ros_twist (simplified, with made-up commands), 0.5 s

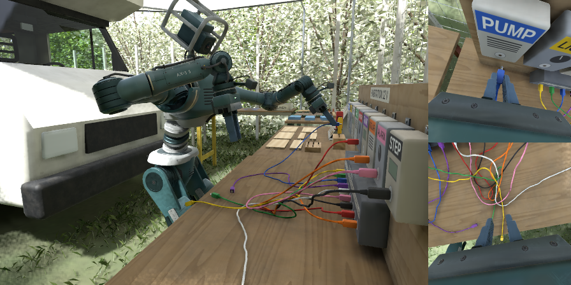R 327 -382 232, 21 1 -98, -1 -100 -1, 28. L 610 163 216, 62 -1 -78, -2 -100 0, 14. Base. Camera 550 -1180 368, -33 93 -18, 94 34 -2

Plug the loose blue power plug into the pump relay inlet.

right_twist: {linear: {x: 0.000, y: 0.000, z: 0.000}, angular: {x: 0.00, y: 0.00, z: 0.00}}
right_gripper: {position: 0.028}
left_twist: {linear: {x: 0.037, y: 0.013, z: 0.004}, angular: {x: 0.01, y: -0.02, z: 0.00}}
left_gripper: {position: 0.000}
cmd_vel: {linear: {x: 0.000, y: 0.000}, angular: {z: 0.000}}
